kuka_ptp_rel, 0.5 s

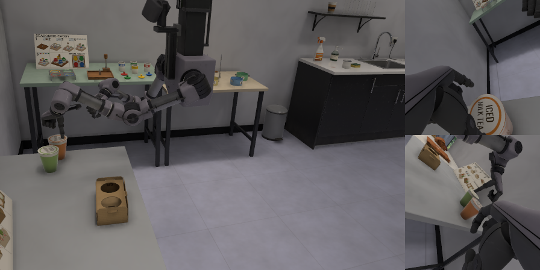R joints 10 24 120 -127 74 147, 473 -148 112, 34 14 -93, 61 72 33, 16, tips 15 25 108, 23 68 110, 5 44 75, -11 40 66, -27 37 60. L joints 60 -13 58 27 -95 -51, 679 45 141, 2 -4 -100, -36 93 -5, 71, tips 15 12 123, 26 -105 125, 5 -44 74, -11 -40 66, -27 -37 60. Torso joints 362. Base. Camera 738 1638 855, -42 -80 -42, -90 43 9

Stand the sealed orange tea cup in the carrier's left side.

R: PTP_REL {A1 0.03, A2 0.13, A3 -0.04, A4 0.10, A5 -0.05, A6 0.01}
R: GRIP(16.0)
L: PTP_REL {A1 0.39, A2 0.10, A3 -0.71, A4 0.43, A5 0.14, A6 0.15}
L: GRIP(71.1)
SET_base({forward 1.0, left 0.0, turn_left -0.43})
